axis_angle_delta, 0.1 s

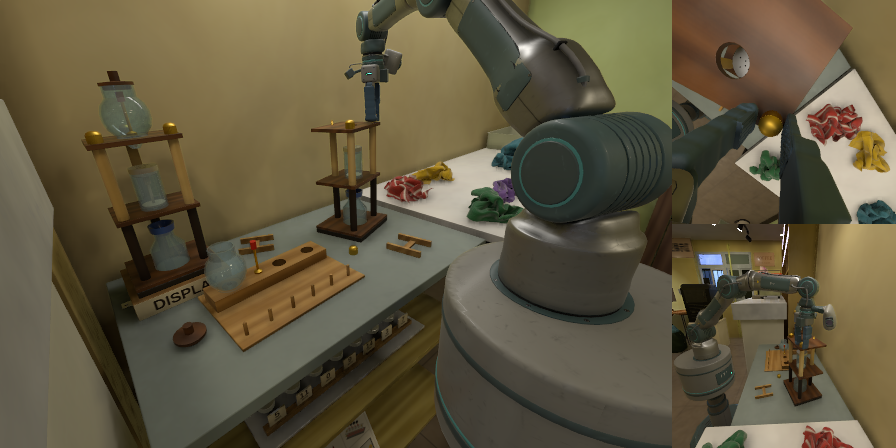R 716 -28 355, -1 -1 -100, 80 -59 0, 34. Base. Camera -227 411 453, 87 -27 -41, -32 -95 -6

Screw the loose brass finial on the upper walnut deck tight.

position: 0.3 0.7 0.1; rotation: 0.02 -0.01 1.00 28.0
base: 0.0 0.0 0.0
